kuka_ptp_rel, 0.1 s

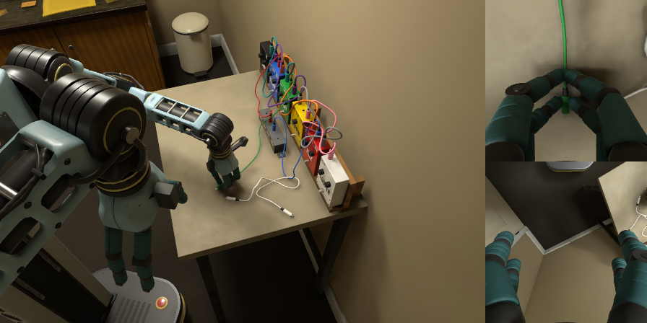R joints 123 21 -92 92 121 -98 -18, 411 -31 445, 0 0 -100, 0 100 0, 112, tips 19 -66 131, 19 66 131, -19 66 131, -19 -66 131. L joints -8 43 -6 106 -142 88 -21, 377 368 16, 3 3 -100, 81 -59 0, 0, tips 19 4 132, 19 -8 133, -19 -11 131, -19 10 131. Torso joints 757. Base. Camera 601 -224 888, -17 60 -78, 97 23 -4

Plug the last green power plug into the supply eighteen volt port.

L: PTP_REL {A1 -0.43, A2 1.21, A3 -0.36, A4 1.55, A5 -0.17, A6 -0.62, A7 -2.38}
